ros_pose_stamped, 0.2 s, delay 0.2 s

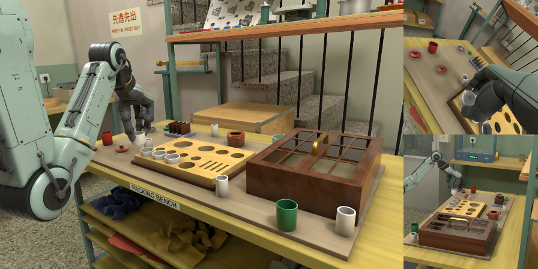R 453 93 121, 0 1 -100, 98 22 0, 38, tips 19 25 148, 31 83 150, 8 83 150, -13 52 67. Base. Camera -151 -499 351, 82 49 -29, 50 -87 -5
pose: {position: {x: 0.4532, y: 0.0929, z: 0.1209}, orientation: {x: -0.624, y: -0.781, z: -0.004, w: 0.002}}
gripper: {position: 0.0384}
thumb: {thumb_x: 0.0191, thumb_y: 0.0253, thumb_z: 0.1485}
index: {index_x: 0.0307, index_y: 0.0827, index_z: 0.1497}
middle: {middle_x: 0.0078, middle_y: 0.0830, middle_z: 0.1496}
ring: {ring_x: -0.0134, ring_y: 0.0520, ring_z: 0.0674}
base: {forward: 0.0000, left: 0.0000, turn_left: 0.000}

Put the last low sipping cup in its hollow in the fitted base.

pose: {position: {x: 0.4511, y: -0.0089, z: 0.1200}, orientation: {x: -0.700, y: -0.715, z: 0.000, w: 0.003}}
gripper: {position: 0.0239}
thumb: {thumb_x: 0.0195, thumb_y: 0.0353, thumb_z: 0.1466}
index: {index_x: 0.0300, index_y: 0.0776, index_z: 0.1487}
middle: {middle_x: 0.0078, middle_y: 0.0779, middle_z: 0.1479}
ring: {ring_x: -0.0133, ring_y: 0.0514, ring_z: 0.0675}
